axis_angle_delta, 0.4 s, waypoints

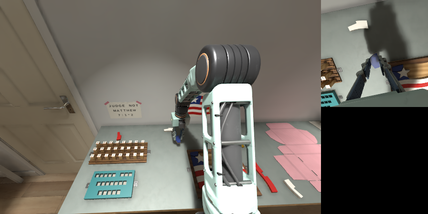R 495 24 886, -1 0 -100, 13 -99 0, 28. Base. Camera 7 135 1491, 80 0 -60, 0 -100 0

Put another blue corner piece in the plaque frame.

position: -3.7 -6.8 0.1; rotation: 0.00 0.01 1.00 37.0; gripper: 1.8
